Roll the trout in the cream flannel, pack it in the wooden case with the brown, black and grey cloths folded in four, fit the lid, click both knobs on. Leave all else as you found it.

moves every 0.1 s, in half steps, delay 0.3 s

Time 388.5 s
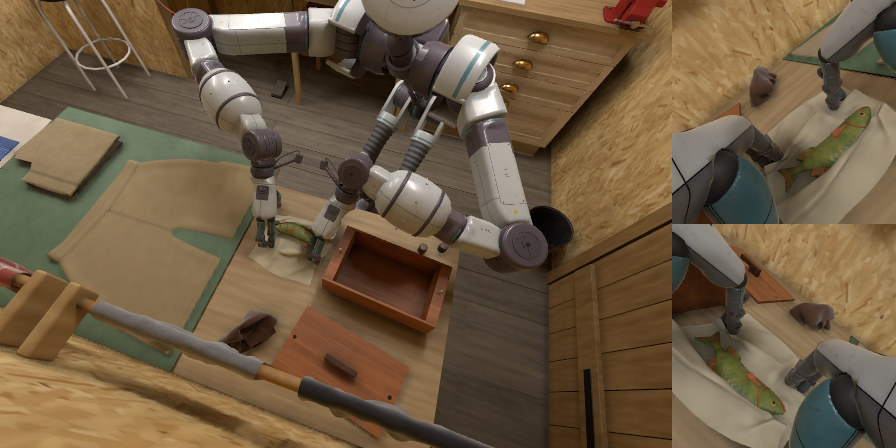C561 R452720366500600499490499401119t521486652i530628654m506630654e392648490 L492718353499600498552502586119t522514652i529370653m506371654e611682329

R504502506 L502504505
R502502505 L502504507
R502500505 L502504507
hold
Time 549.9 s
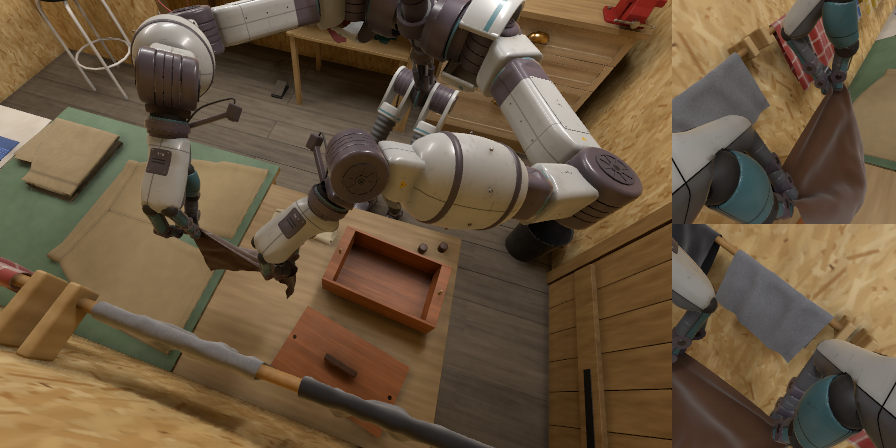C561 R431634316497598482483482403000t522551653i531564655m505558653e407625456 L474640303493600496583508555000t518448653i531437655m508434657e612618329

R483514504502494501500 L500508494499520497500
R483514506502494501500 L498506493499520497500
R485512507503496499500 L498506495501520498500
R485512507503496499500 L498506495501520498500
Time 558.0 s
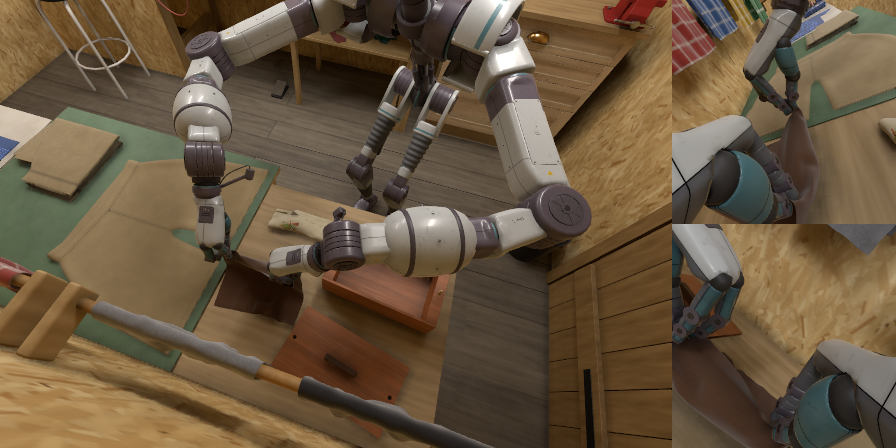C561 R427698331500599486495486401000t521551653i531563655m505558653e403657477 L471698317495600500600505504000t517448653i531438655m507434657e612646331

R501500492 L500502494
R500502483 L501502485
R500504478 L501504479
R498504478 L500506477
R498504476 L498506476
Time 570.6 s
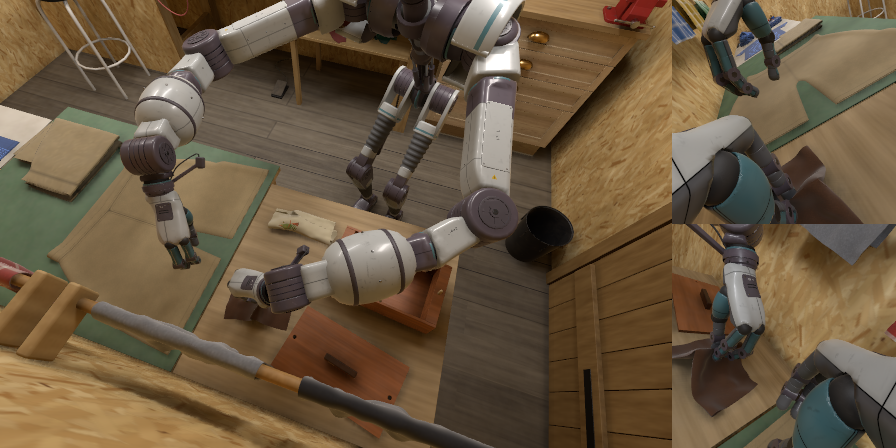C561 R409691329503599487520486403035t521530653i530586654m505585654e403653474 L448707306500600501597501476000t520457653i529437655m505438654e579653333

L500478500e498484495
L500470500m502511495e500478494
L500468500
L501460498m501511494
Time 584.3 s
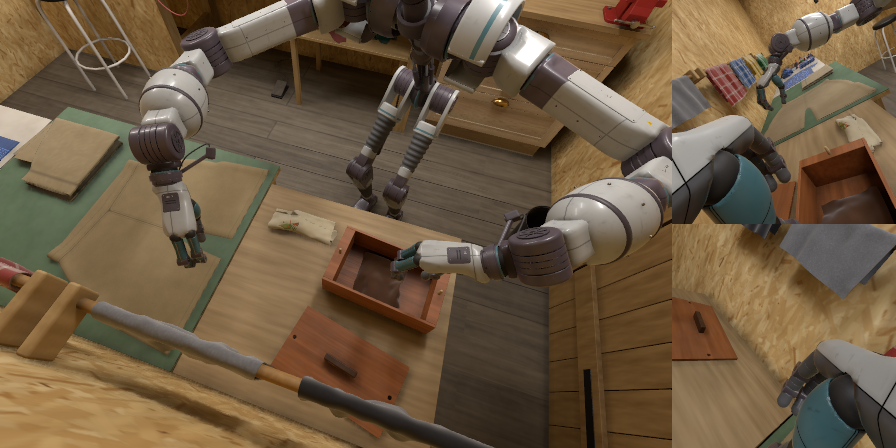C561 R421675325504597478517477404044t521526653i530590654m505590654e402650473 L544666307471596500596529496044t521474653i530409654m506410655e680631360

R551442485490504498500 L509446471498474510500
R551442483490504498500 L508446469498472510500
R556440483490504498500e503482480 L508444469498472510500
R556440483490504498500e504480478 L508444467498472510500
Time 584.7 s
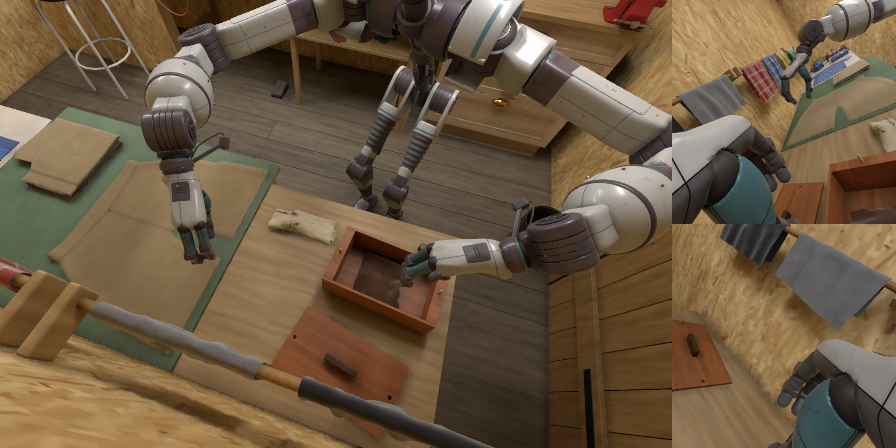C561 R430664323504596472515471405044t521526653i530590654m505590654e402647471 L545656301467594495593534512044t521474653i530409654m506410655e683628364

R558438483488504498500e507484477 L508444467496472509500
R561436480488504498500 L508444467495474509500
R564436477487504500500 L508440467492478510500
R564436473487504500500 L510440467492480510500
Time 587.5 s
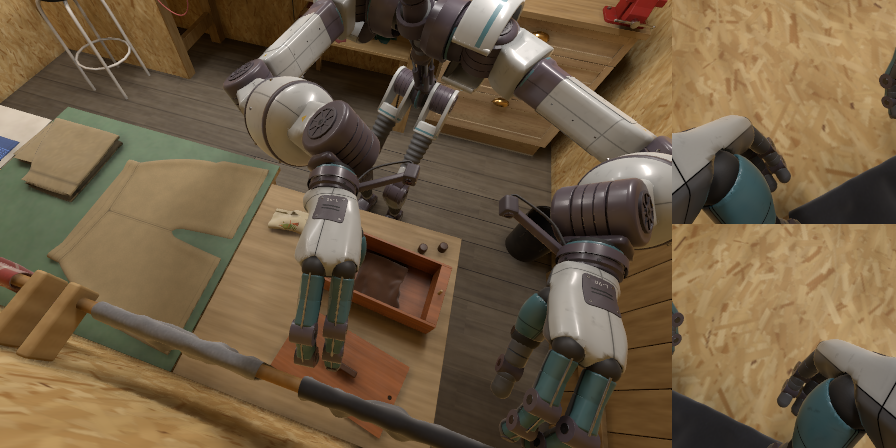C561 R499597259496564423480424438044t521526653i530590654m505590654e452633408 L545597243459564435521576562044t521474653i530409654m506410655e664630348

L499500502
hold
hold
hold
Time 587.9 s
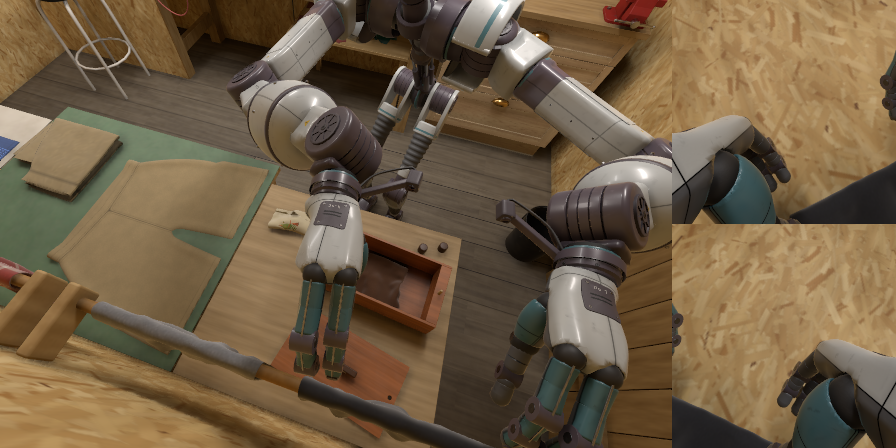C561 R498596260496563422479424439044t521526653i530590654m505590654e452633408 L545596244460564434521576561044t521474653i530409654m506410655e665630348

R498506499497500501500 L496506500497500501500
R497514497 L492512499493498502500
R497522492495500502500 L487520495491498501500
R495524490494500504500 L486522492490498503500
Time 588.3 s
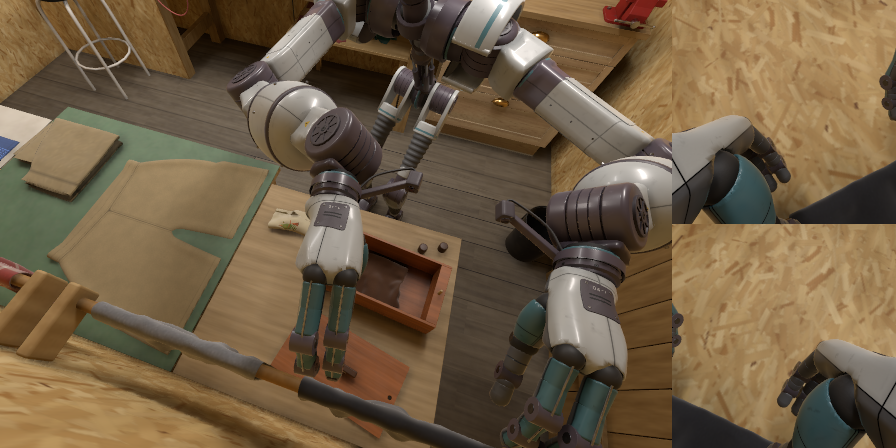C561 R498597260496562422480423440044t521526653i530590654m505590654e452634408 L545597244459563434520577561044t521474653i530409654m506410655e665630348

R494524487494500504500 L486524492488496504500
R495522485495500502500e501514503 L486520492488496504500
R497522484496500500500e499502502 L485520488493498502500
R496518483e500494500 L487520484
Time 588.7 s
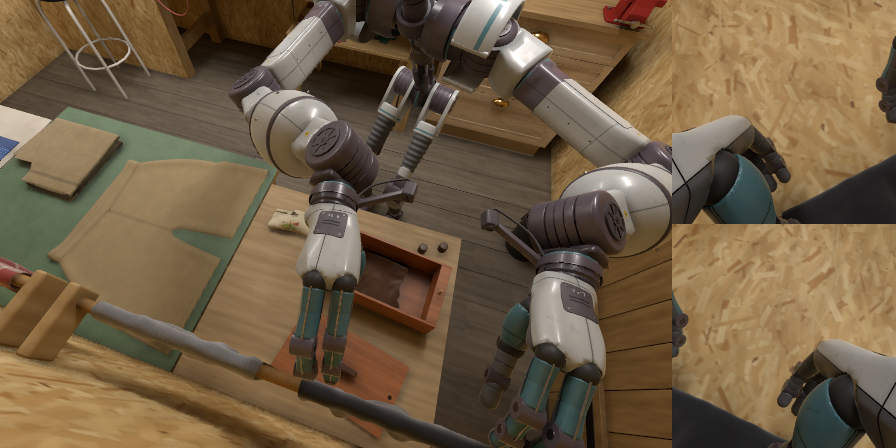C561 R497601258494560420481421442044t521526653i530590654m505590654e452638408 L542601242460558429518581556044t521474653i530409654m506410655e664634348

R496516481e503490497 L490518481
R497516480e504486495 L490514481
R499512480e504484495 L491510484
R500508483e503482497 L495508485
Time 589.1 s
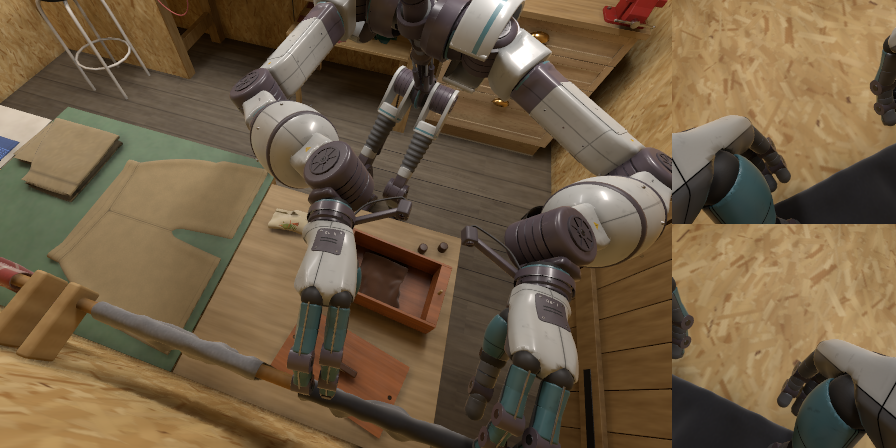C561 R496606254494558419482419444044t521526653i530590654m505590654e452638408 L539605239460554426517583553044t521474653i530409654m506410655e661636347

L499504491
hold
hold
hold
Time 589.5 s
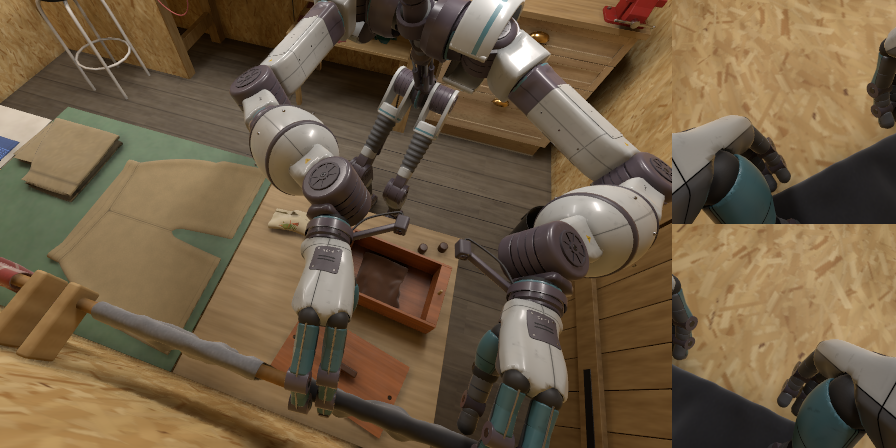C561 R496608250494558419482419444044t521526653i530590654m505590654e453634407 L538607236460554426517583553044t521474653i530409654m506410655e659637345

hold
hold
hold
Rt500504500i500498500m500497500 Lt500497500i500502500m500503500
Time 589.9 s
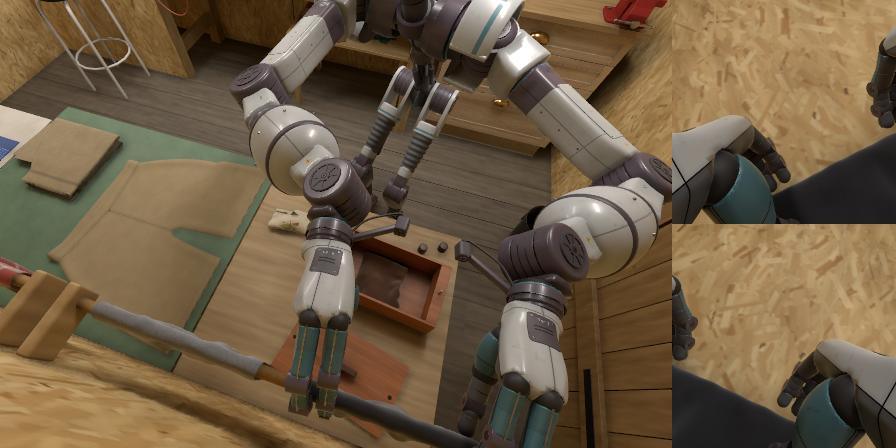C561 R496607250494558419482419444044t521526653i530590654m505590654e453634407 L538607236460554426517583552044t521474653i530409654m506410655e659637345

Rt500506500i500496500m500495500 Lt500495500i500504500m500505500
Ri500496500m500495500 Lt500495500i500504500m500505500
Rt500504500i500496500m500495500 Lt500496500i500504500m500505500
Rt500504500i500496500m500495500 Lt500497500i500504500m500505500
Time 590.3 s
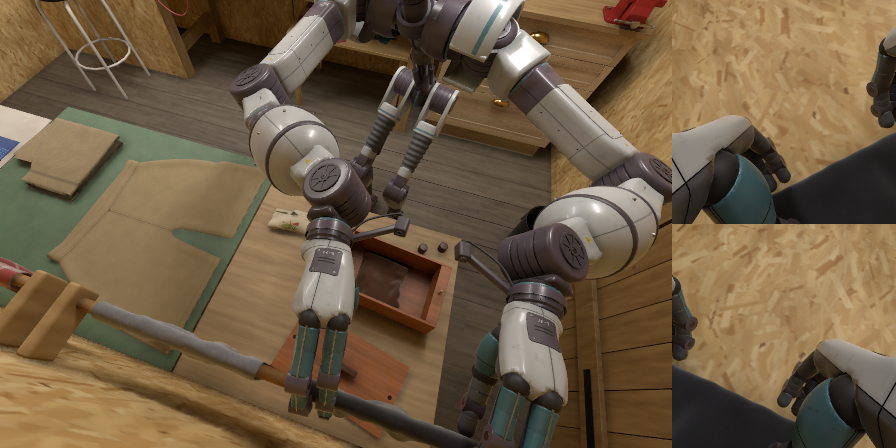C561 R496607250494558419482419444038t521529653i530588654m505588654e453634407 L538607236460554426517583552039t521472653i530411654m506413655e659637345

Ri500496500m500495500 Lt500497500i500504500m500505500
Rt500504500i500496500m500495500 Lt500497500i500504500m500506500
Rt500504500i500496500m500495500 Lt500496500i500504500m500506499
Rt500504500i500496500m500495500 Li500504500m500506499
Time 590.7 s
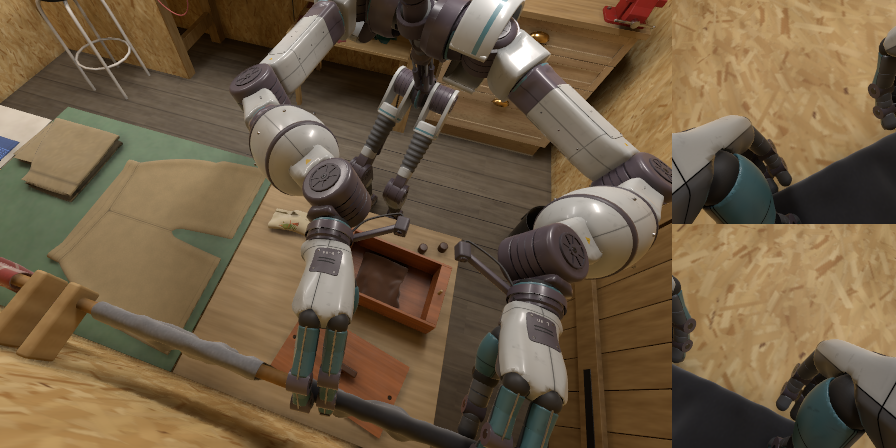C561 R496607250494558419482419444028t521534653i530583654m506581654e453634407 L538607236460554426517583552029t521467653i530417654m506419655e659637345

Rt500504500i500496500m500495500 Lt500496500i500504500m500503499
Rt500504500i500496500m500494499 Lt500496500i500504500m500502499
Rt500504500i500496500m500497499 Lt500496500i500504500
Rt500504500i500495500m500498499 Lt500496500i500505500
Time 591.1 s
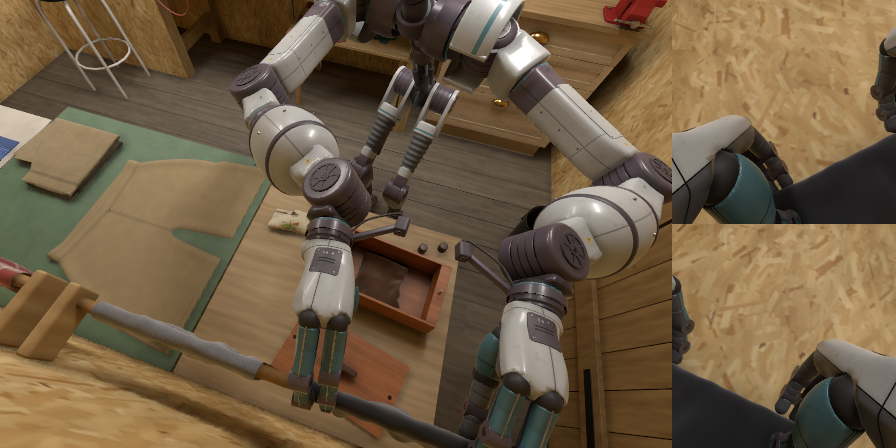C561 R496607250494558419482419444019t522539653i530578654m505577655e453634407 L538607236460554426517584552022t521463653i530421654m506421655e659637345

Rt500504500i500495500 Lt500496500i500506499
Rt500505500i500494500 Lt500496500i500502499
Rt500506499i500498499 L498504499t500496500
Rt500503499i500496499 Lt500495500
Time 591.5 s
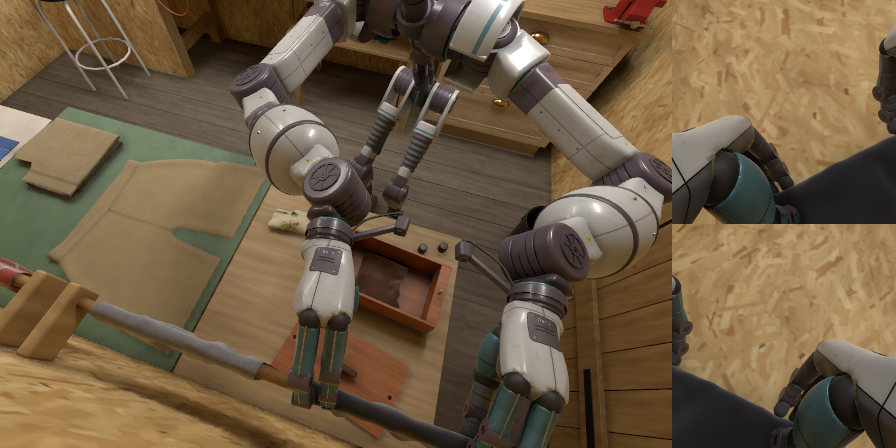C561 R496607250494558419482419444014t522542654i530575655m505577655e453634407 L538606236460554426517584552017t522459653i530422655m506421655e659637345

Rt500506498i500493498m501496499 Lt500494500
Rt500508498i500492498 Lt500496499i500502499m500502499
Lt500494498i500505499m500504499
Lt501492497i500507498m500505498
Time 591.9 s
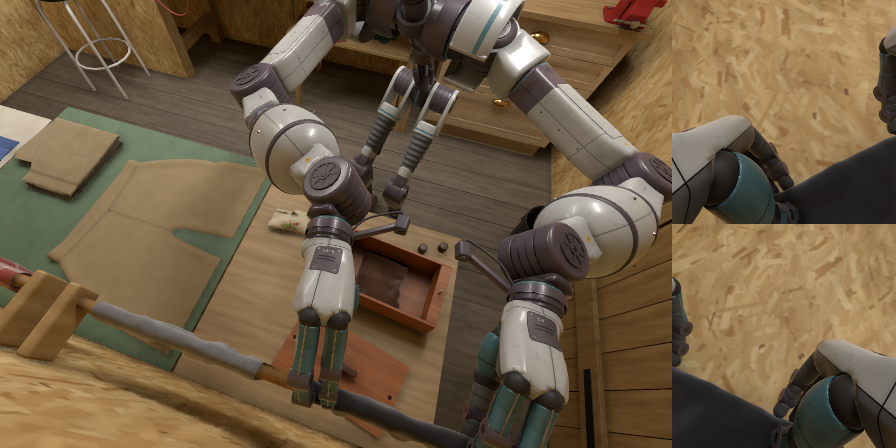C561 R496607251494558419482419444013t522542654i530574656m505577655e453634407 L538606236460554426517584552016t521457654i530421655m506420655e659637345

Li500507499
hold
hold
hold
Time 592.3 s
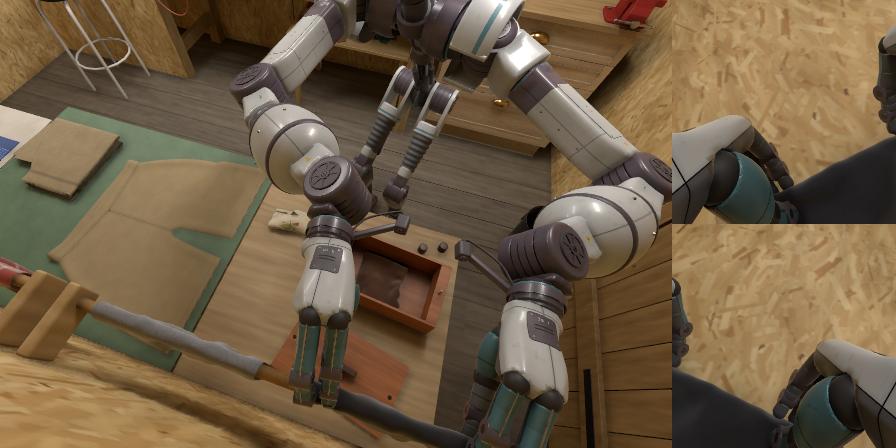C561 R497607251494558418482419444011t521543654i530573655m506576655e453634407 L538606236460554426517584552015t521457654i530422655m506421655e659637345

hold
hold
hold
hold
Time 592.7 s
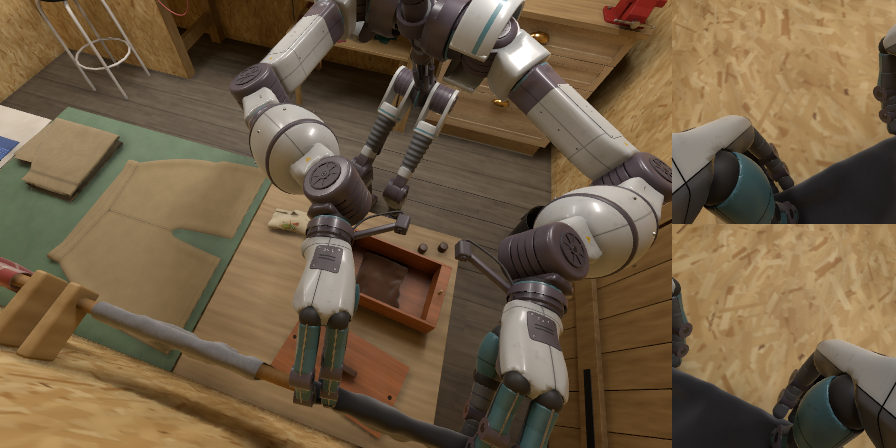C561 R497607251494558418482419444011t521543654i530573655m506576655e453634407 L538606236460554426517584552015t521457654i530422655m506420655e659637345

R499504497 L500502500
Re492484505 L500500500
R500502500 L501500503m500505499
R499502502e492484503 L501498503
R497502501e492486503 L501498503
R497502501t501506498 L503498503
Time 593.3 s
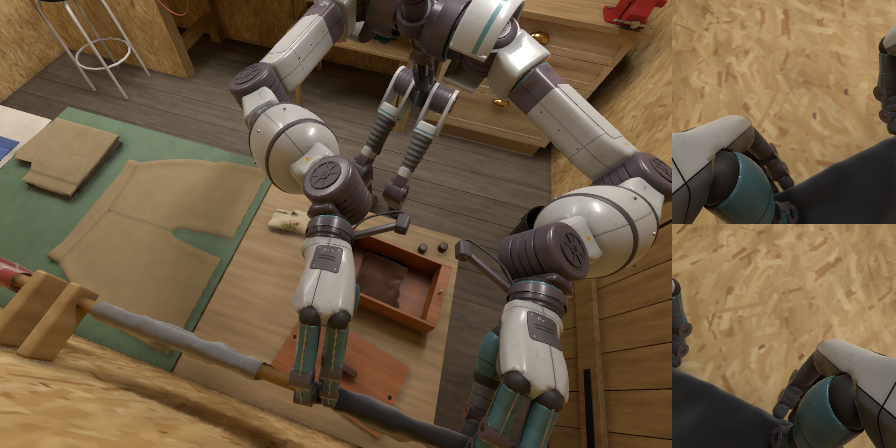C561 R497607251494557418482419444009t521544654i530571655m506576655e452632408 L538606236460554426517584552015t521457653i530422655m506421655e659637345

R497500501i500496499
R499500502 L502500501
R499500502 L502500501
R499500502 L502500501
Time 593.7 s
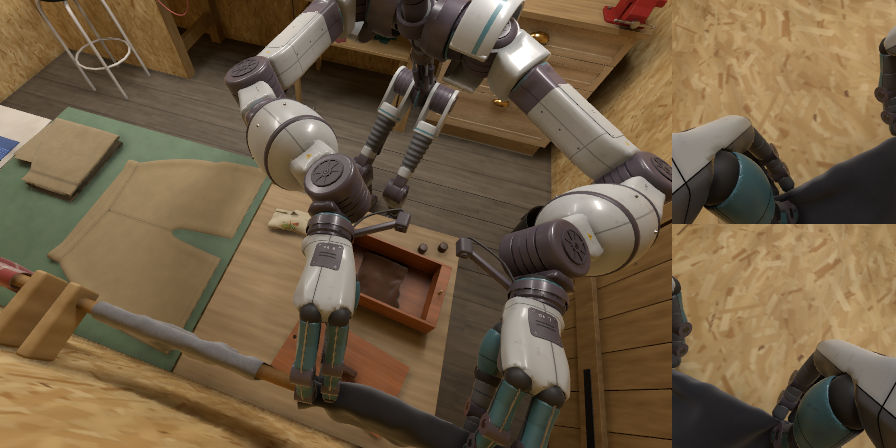C561 R497606252494558418482419444005t522547653i530569654m506576655e451630408 L538606237460554426517584552011t522455653i530424655m506422655e660637346

R499498502 L502500501
R501498503 L501500503
R500498504m500498499 L501500503
R500498504 L501498503
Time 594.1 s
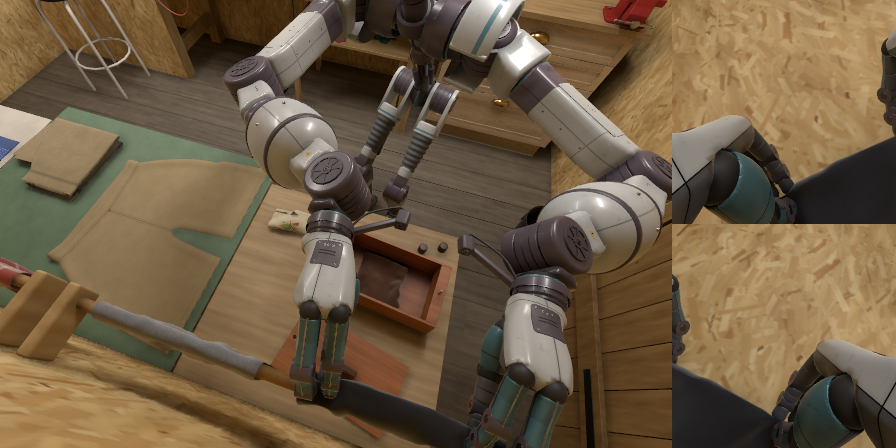C561 R497606252494558419482419444002t522549652i530568654m506575655e450630409 L539605238460554426517584552005t522451652i530427654m506423655e660637346

R501496503 L501498503
R501496503 L501498503
hold
hold
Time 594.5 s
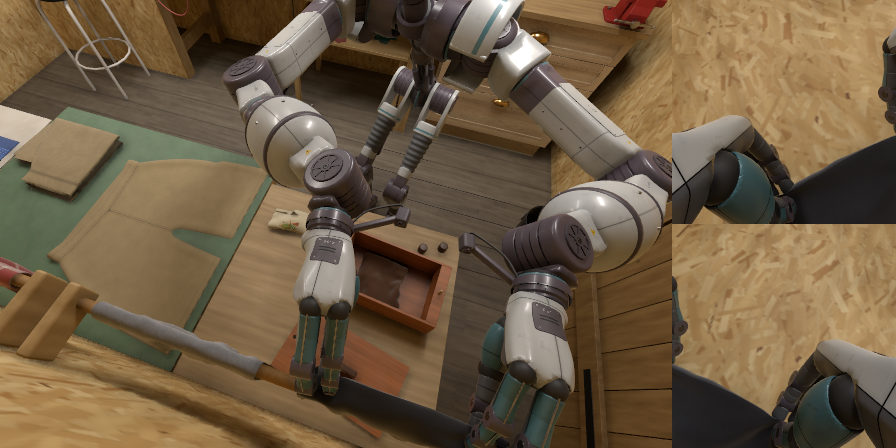C561 R497605253494558419482419444001t522549652i530568654m506573654e450630409 L539605238460554426517584552003t522450651i530428654m506425654e661637346

hold
hold
hold
hold
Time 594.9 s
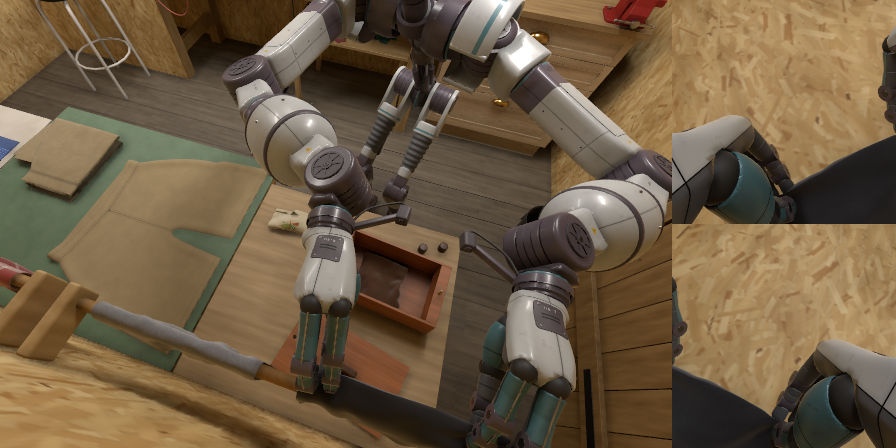C561 R497605253494558419482419444001t522549652i530568654m506573654e450630409 L539605239460554426517583552003t522450651i530428654m506425654e661636346

hold
hold
hold
hold
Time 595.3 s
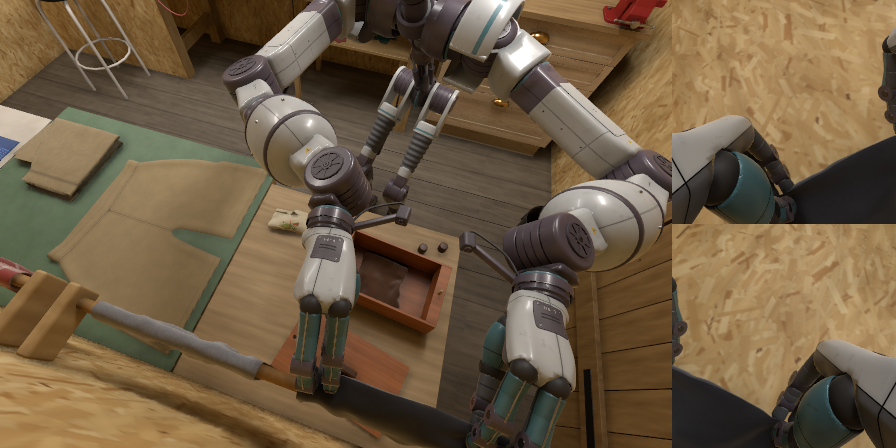C561 R497605253494558419482419444001t522549652i530568654m506573654e450630409 L539605239460554426517583552003t522450651i530428654m506425654e661636346

hold
hold
hold
hold
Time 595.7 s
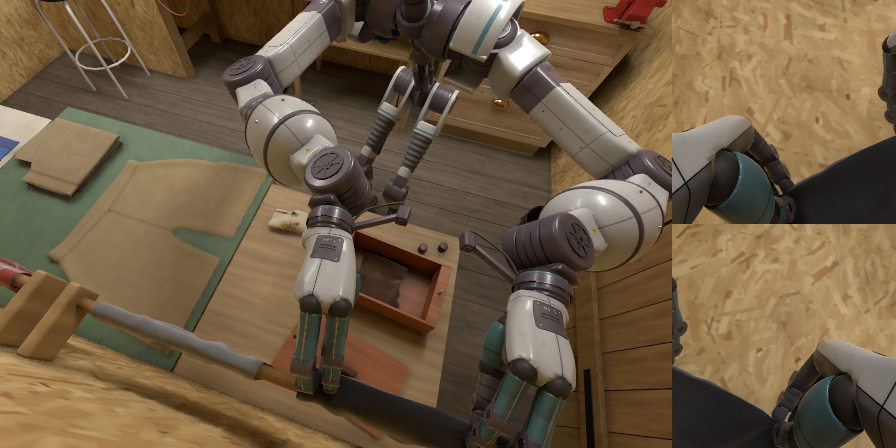C561 R497605253494558419482419444001t522549652i530568654m506573654e450630409 L539605239460554426517583552003t522450651i530428654m506425654e661636346

hold
hold
hold
hold
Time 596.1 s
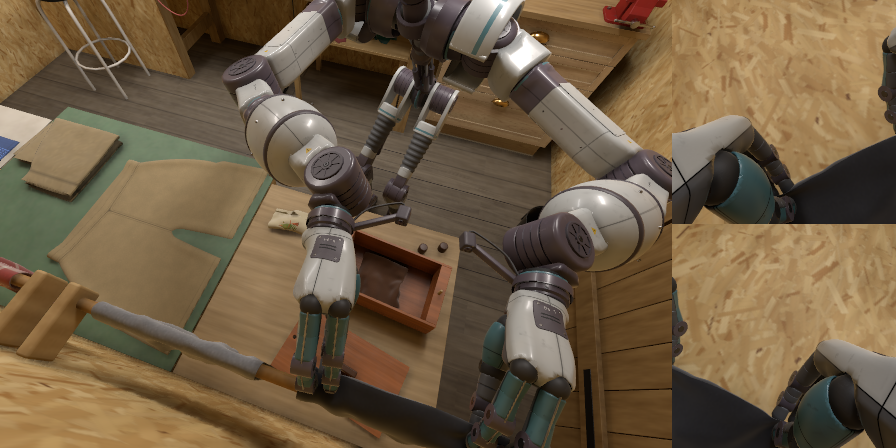C561 R497605253494558419482419444001t522549652i530568654m506573654e450630409 L539605239460554426517583552003t522450651i530428654m506425654e661636346

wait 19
Rt501510497i499493498m500497499 Lt500491498i500505498m500503499
Rt503521492i499486494m500493497 Lt502480492i499513495m501507497
Rt504530487i499480491m500490496 Lt503473487i499518492m501510495
Rt504530486i499479490 Lt503473487i499520492
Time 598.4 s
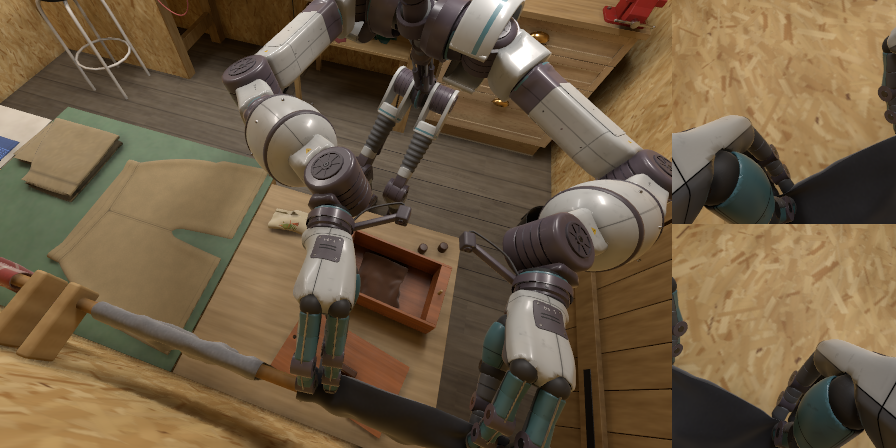C561 R497605253494558419482419444000t521549652i530568654m506572654e450630409 L539605239460554426517583552001t522448651i530428654m506426654e661636346

Lm500507497
hold
Rm501495498
Rt507529487 Lm500507497
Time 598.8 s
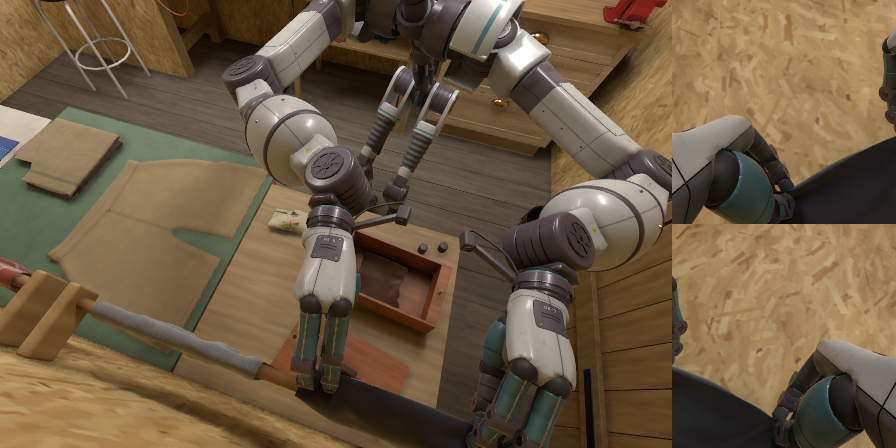C561 R497605254494558419482419444000t519551651i526568654m506566652e450630409 L539604239460554426517584552000t522446651i529428654m506429652e661636346

L500502500
R502496505i503477490 L502496505
R504488512 L504488512500500500500e507486503
R507482520m500494497 L506482519t503474488m501506498
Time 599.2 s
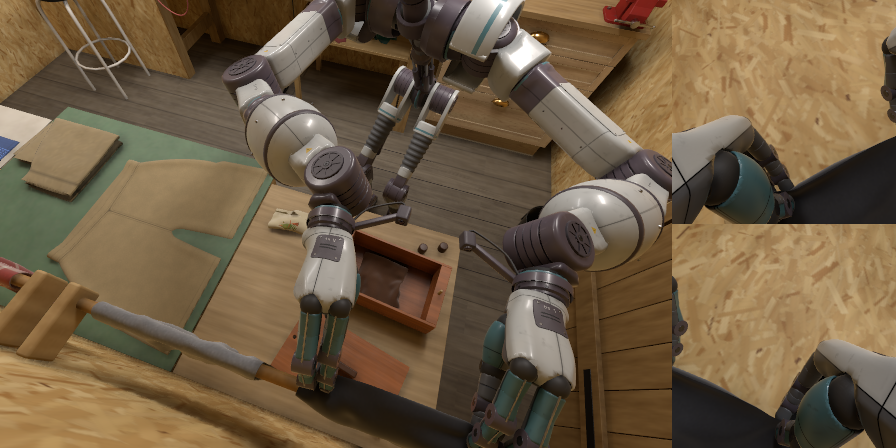C561 R497605254494558419482419444000t519551651i525568654m506567652e450630409 L539604239460554426517584552000t522446651i529427654m506430652e661636346

R509480522t504527487i491485493m500493497 L507478522t503473487
R508480524e485484511 L508478524i500522491
R509482527i493484492e486486510 L509480527
R508486531i500480491e482494513 L510484530m500506497
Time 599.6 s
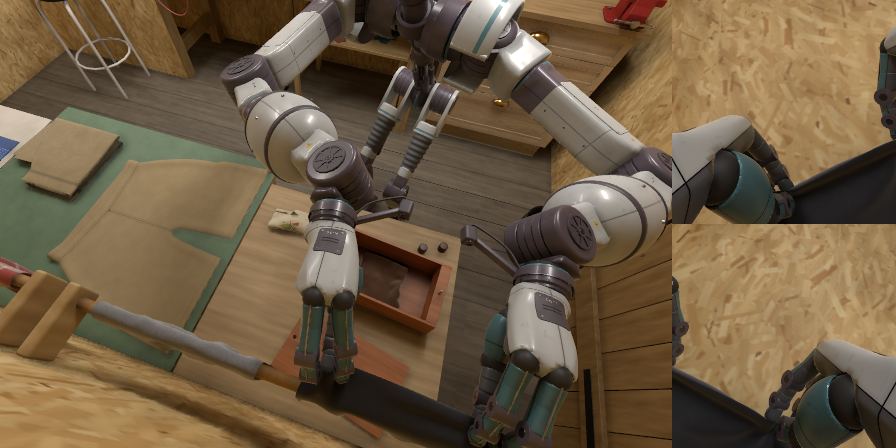C561 R498602257494558419482419444000t520555651i535563653m506567652e448629410 L540601242460554426517584552000t522446651i529427654m506431652e663634347

R510494531502500501500m501491496 L510490530503500499500t503473487
R509494533504500500500 L512492530507500498500
R509494533507500498500m501490496 L511492534510500497500
R510496536510500497500 L512492537510500495500
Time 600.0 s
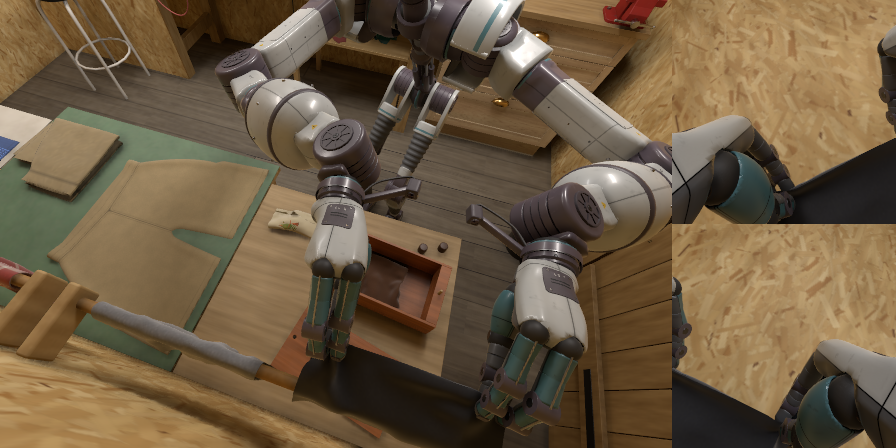C561 R501599264494558419482419444000t515554650i525566654m505570653e445628412 L542598249460555426517583553000t523446651i530427654m506431652e666632350

R509496538510500497500i503479490 L512492537510500495500
R509496538507500498500e482486514 L512494537510500497500
R510496536507500498500t509528487 L510498536510500497500
R510496536508500497500 L508498535510500497500
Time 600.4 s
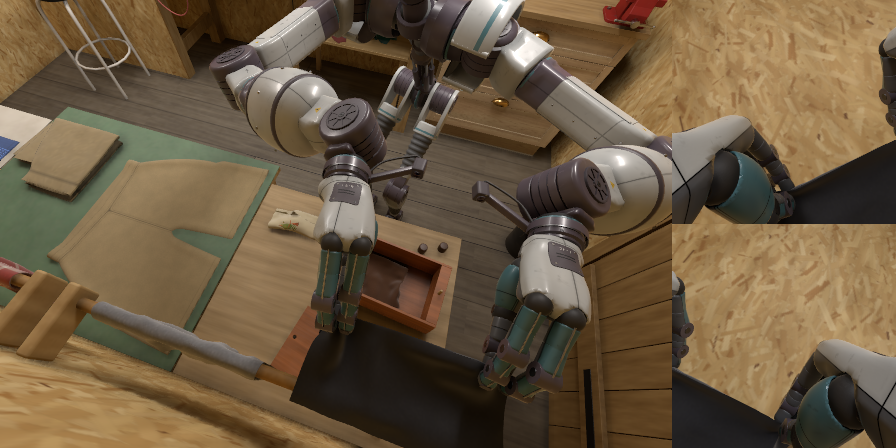C561 R503598272495562422480423440000t516554651i528566654m505570654e441626415 L544597257461561430519579558000t523446651i530427654m506432652e669630352

R509498533508500497500i496481491 L509496533510500497500
R508500531507500498500 L510496531508500497500
R506498528506500500500 L508498529508500497500
R507500526507500498500i500479490e491488507 L507498526508500497500
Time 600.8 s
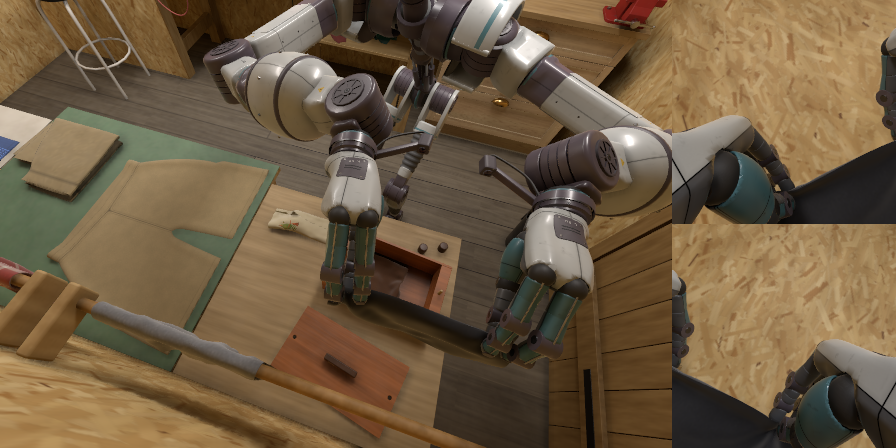C561 R505597279496565424479426437000t518555651i533564654m505569654e438624417 L546597264462565434520575563000t523446651i530427654m506432652e672628354

R506500524e491488507 L507498522507500498500
R503500514 L506500513
R500498504502500501500m501489495
hold
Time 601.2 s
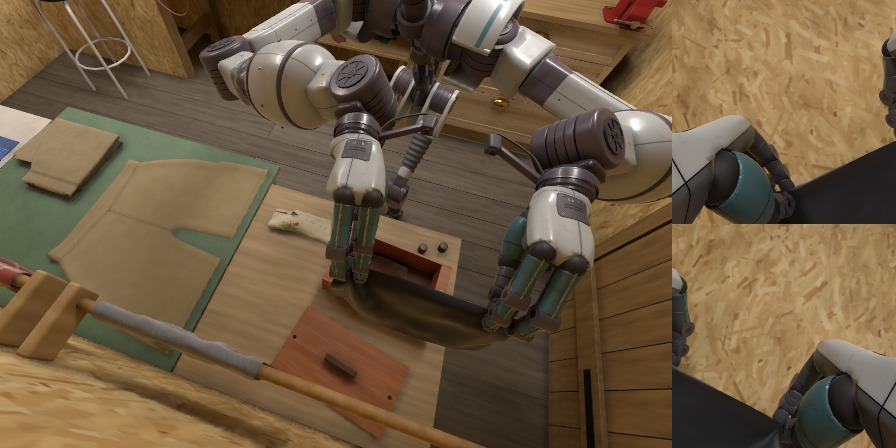C561 R506597285497569427478429433000t517555650i530564654m505570654e436623419 L548596270464569438522571567000t523446651i530427654m506432652e674627355

hold
hold
hold
hold
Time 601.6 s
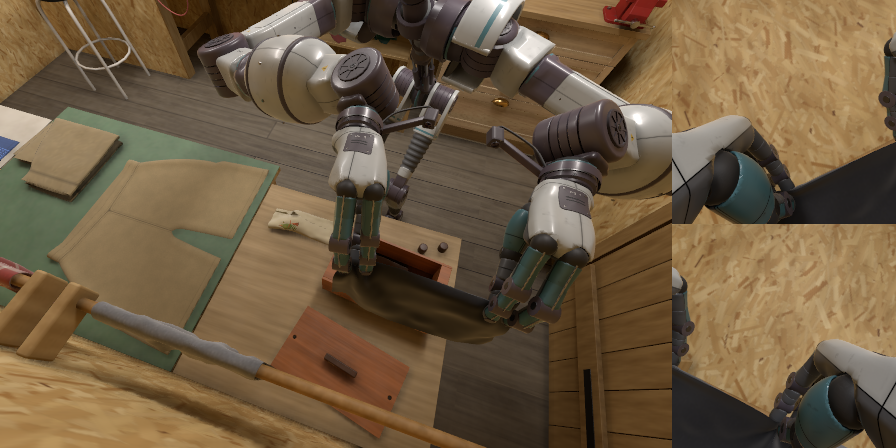C561 R507597286497569428478429433000t517555651i532564654m505570654e436622419 L548596272464570438521571568000t523446651i530427654m506432652e674627355

hold
hold
hold
hold
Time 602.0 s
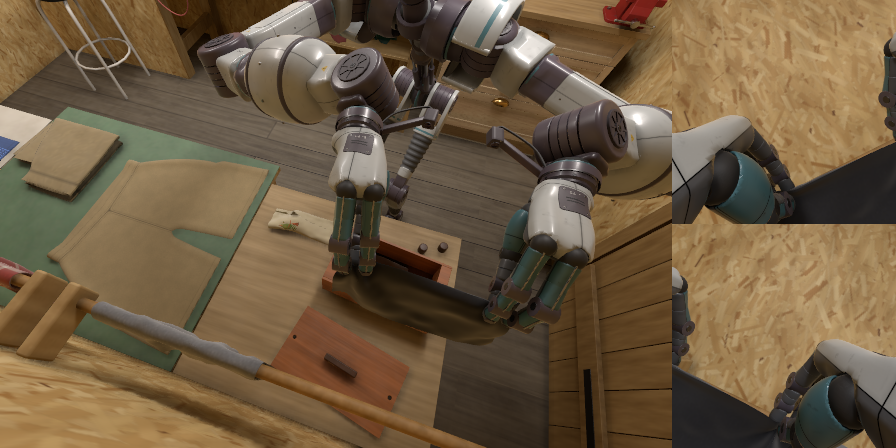C561 R507597286497569428478429433000t517555651i532564654m505570654e436622419 L548596272464570438522571568000t523446651i530427654m506432652e674627355

hold
hold
hold
R487506506 L487506506503500499500
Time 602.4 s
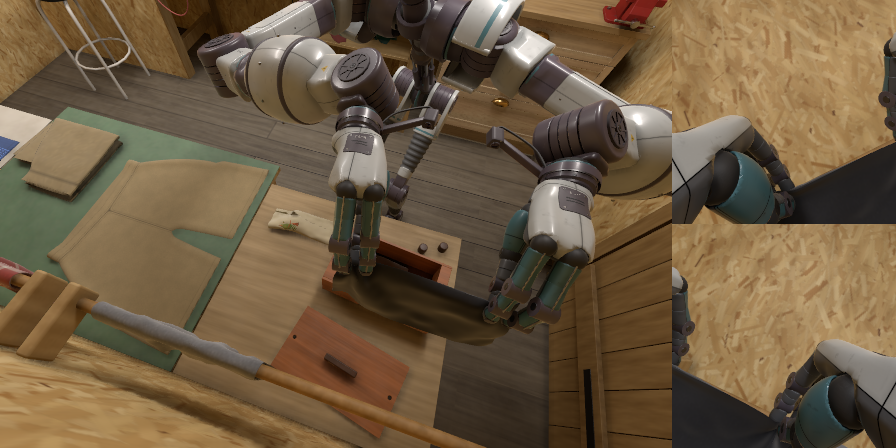C561 R507597286497569428478429433000t517555651i532564654m505570654e436622419 L548596272464570438522571568000t523446651i530427654m506432652e674627355

R474514514503500499500 L474514514
R463518518 L465518519503500499500
R463520518505500498500 L463520520504500500500
R463524520e472510528 L463522520504500500500e479502481
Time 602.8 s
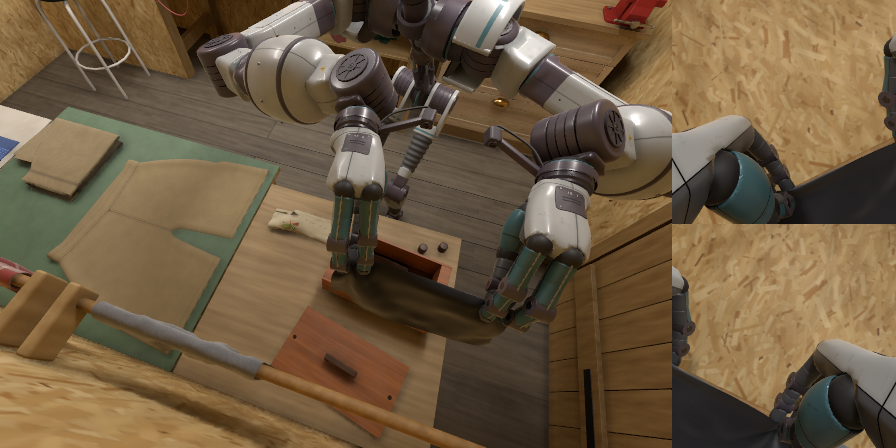C561 R504599287497570429478430432000t517555651i532564654m505570654e434624421 L546598273464571439522570568000t523446651i530427654m506432652e672627354

R464524521504500500500e469510531 L463524520504502500500
R460526521505500498500e468514533 L460526521504502500500
R457528522505500498500e468516535 L455528522504500500500
R453532523505500498500 L452530525504500500500
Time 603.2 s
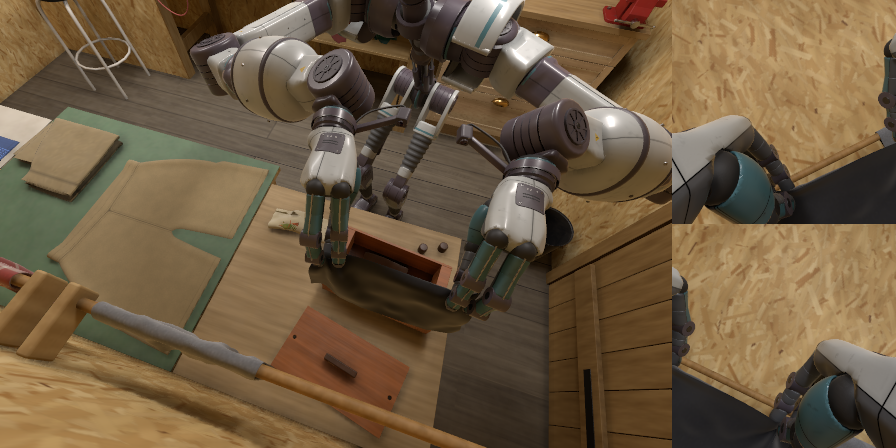C561 R495604292498572431478432430000t517555651i532564654m505570654e428627426 L536603278463573442523567570000t523446651i530427654m506432652e667628350

R453532523505500498500 L452532525505500498500
R453534523505500498500 L450536524507502498500
R450536524507500498500e470514540 L450538524507502498500
R450540524507500498500e469512544 L448540523507500498500
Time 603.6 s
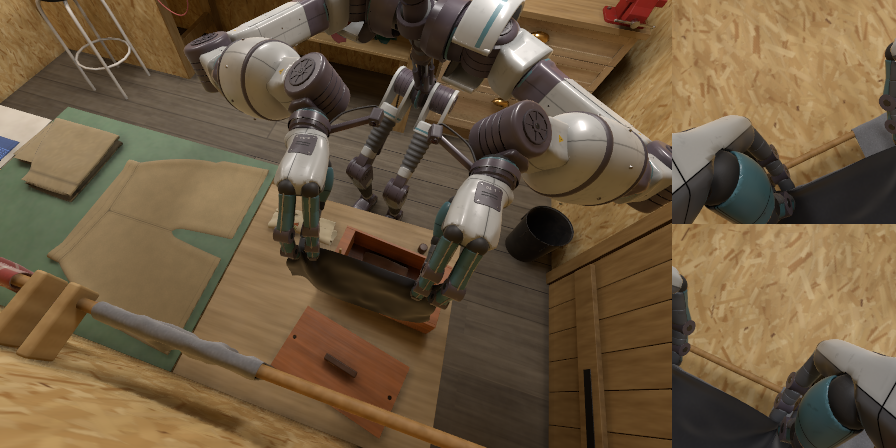C561 R485611297499575433476435428000t517555651i532564654m505570654e421631434 L526610283464575445523565573000t522446651i530427654m506432652e660631346

R448538523505500498500e471516543 L447540523506500500500
R445544522507500498500e473520543 L447542523505500498500
R445546522507500498500e472516545 L445544522505500498500
R445546522507500498500 L442546523507500498500
